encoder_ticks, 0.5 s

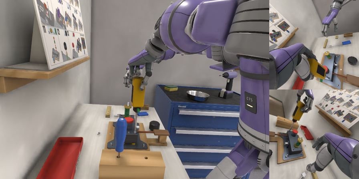R joints 96 95 -84 112 121 -38 -47, 429 -343 194, 15 15 -98, 71 67 21, 60, tips 15 10 124, 24 84 126, 6 84 125, -10 40 66. L joints 118 26 -88 114 73 -61 43, 437 -81 261, -3 -3 -100, -62 78 -1, 31, tips -6 -23 121, 24 -64 124, 8 -74 125, -10 -43 56. Torso joints 453. Base. Camera 552 501 403, -16 -95 -26, -99 14 9
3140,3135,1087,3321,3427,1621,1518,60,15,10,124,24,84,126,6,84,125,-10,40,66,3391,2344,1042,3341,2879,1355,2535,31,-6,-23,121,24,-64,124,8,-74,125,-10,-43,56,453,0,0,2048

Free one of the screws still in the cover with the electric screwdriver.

3141,3136,1088,3324,3425,1621,1521,59,15,9,124,24,85,126,6,84,125,-10,40,66,3408,2339,1050,3341,2887,1323,2565,16,29,-67,103,21,-48,118,5,-46,113,-10,-43,56,453,0,0,2048
